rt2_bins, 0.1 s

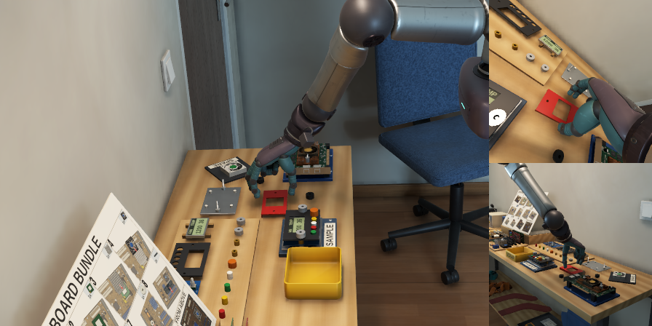R 571 -3 859, 0 0 -100, 100 6 0, 65, tips 15 7 124, 24 87 125, 7 87 125, -10 40 65, -21 39 58. Base. Camera 335 1633 1756, 16 -88 -44, -99 -14 -8

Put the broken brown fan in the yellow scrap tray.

0 125 119 138 128 128 128 106 128 128 128 128 128 128 128 128 128 128 128 128 128 128 128 128 128 128
